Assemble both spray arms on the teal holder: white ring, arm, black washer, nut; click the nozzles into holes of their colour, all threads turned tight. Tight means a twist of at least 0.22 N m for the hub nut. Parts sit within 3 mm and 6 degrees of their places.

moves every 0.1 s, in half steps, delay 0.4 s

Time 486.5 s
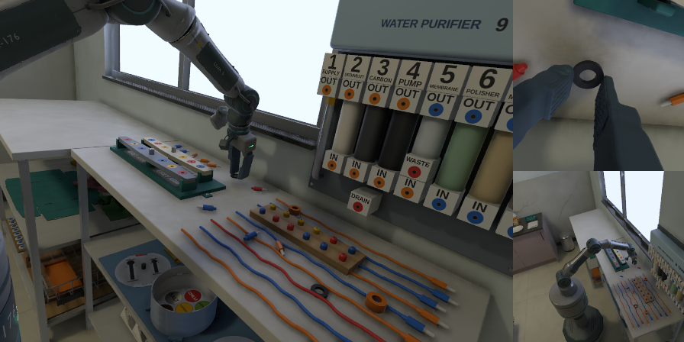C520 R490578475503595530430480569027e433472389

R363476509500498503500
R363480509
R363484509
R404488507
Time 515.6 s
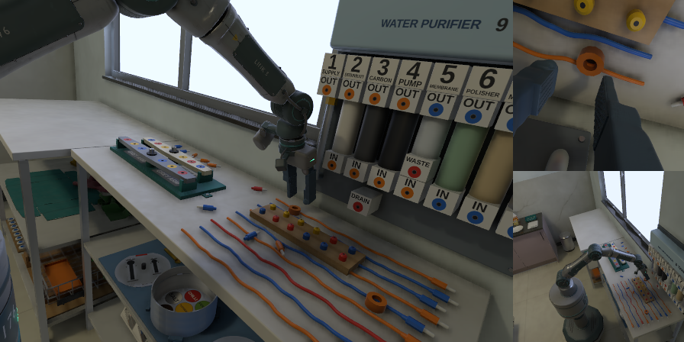C520 R536577435523595523429500570043e450473372

R497496500
hold
R497496500
hold
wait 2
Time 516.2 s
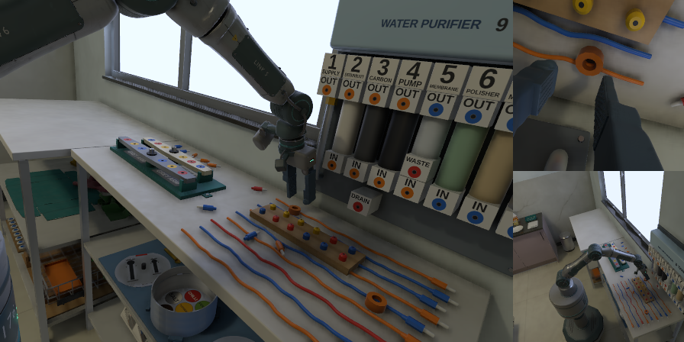C520 R535577436523594524429499570043e450473372

R499518499
R499536501
R499546501
R499540499
R497524497
R497506497500500500477
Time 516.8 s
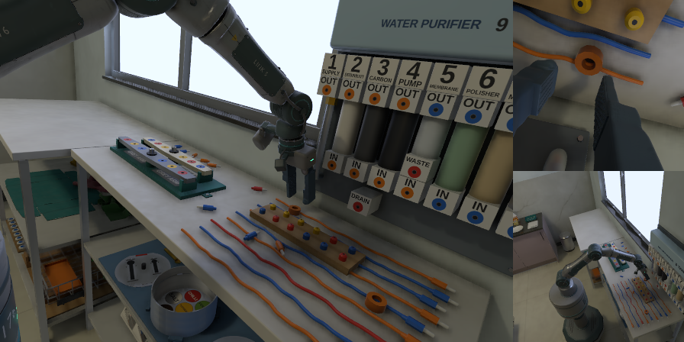C520 R535578436523594524429499570043e451474372

R499496499
hold
hold
R499496499
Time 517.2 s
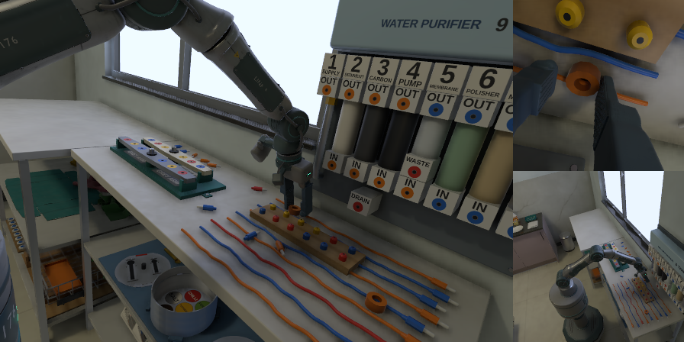C520 R535587436523594524429499570043e453478374

R499482499
R497464500500498500500
R482446504500486500500
R462438512500470500500
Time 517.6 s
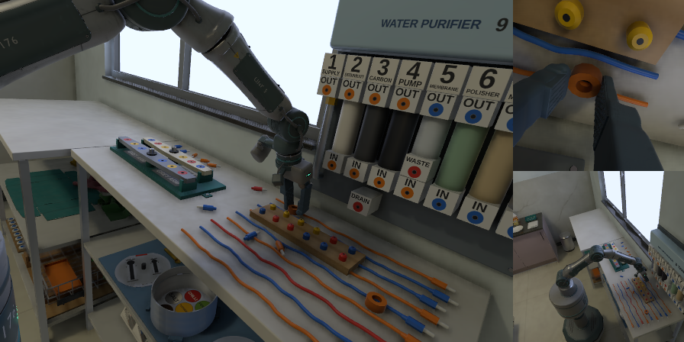C520 R535587436523595524429499570030e453478374

R428438525500448500500
R400446535500432500500
R385458539500420500500
R382468540499412503500
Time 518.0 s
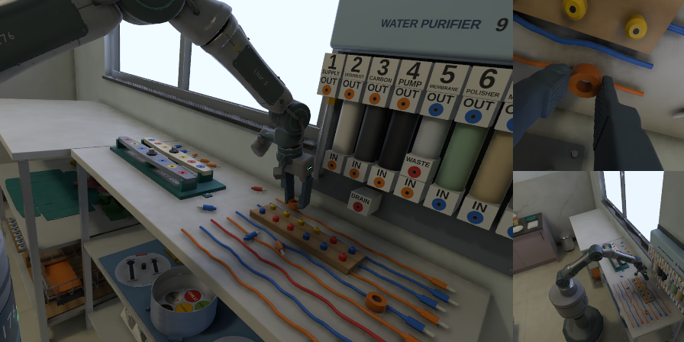C520 R533579437521594525424499565030e449472372

R386476538499408502500
R391482536500408502500
R394486532500408502500
R397488530499408504500
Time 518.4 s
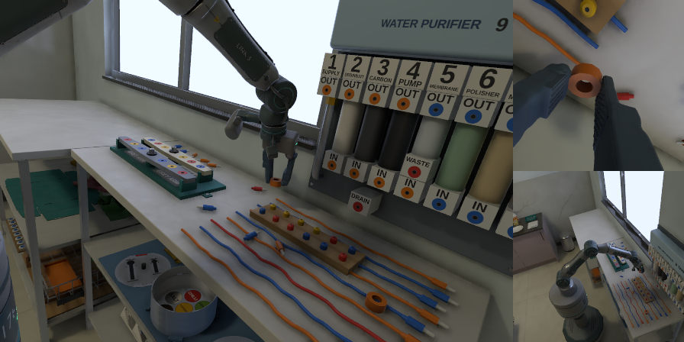C520 R516570443510594532404501529030e442465371

R399490530499408502500
R401494528499408502500
R400494527499408502500
R401494527501408502500
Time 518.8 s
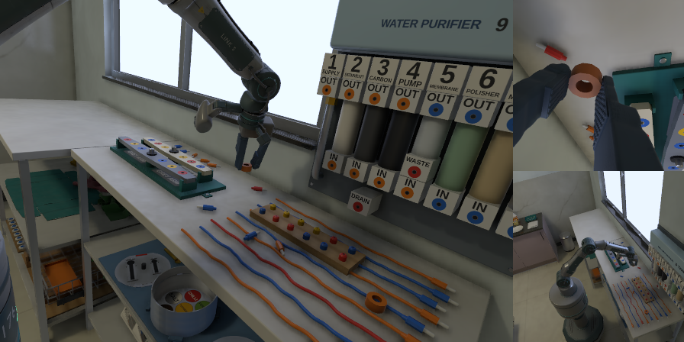C520 R493566450489594531407501464030e437462374

R399494529501408502500
R395496528500410500500
R392496531500410500500
R389498533500412500500
